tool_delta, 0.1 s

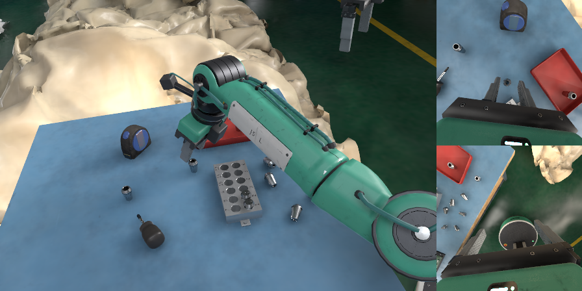R 279 326 769, 0 100 0, 58 0 82, 110. L -90 483 595, -34 91 23, 58 1 82, 40. Camera 545, -5 62 78, 100 7 0

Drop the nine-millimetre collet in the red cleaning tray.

R500500500500500500500 L490500522
